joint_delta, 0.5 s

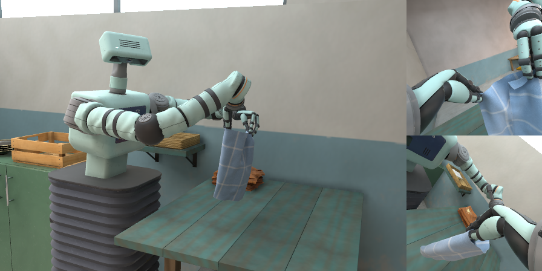R joints 86 32 -36 69 153 -115 -17, 499 -11 1137, -9 20 -98, -40 89 21, 0, tips 11 32 106, 18 40 105, 4 43 106. L joints 67 66 -46 118 60 -50 92, 551 94 1118, 28 -60 -75, -91 10 -41, 0, tips 13 -35 106, 20 -41 105, 3 -40 106. Torso joints 249. Base. Camera 935 -1215 1324, -39 90 -16, 91 40 3

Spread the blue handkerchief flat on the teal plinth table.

R472498515495506506475500t502516495i499494497m500496499 L530474497575401295641500t501485495i497508497m501504497 B500500500
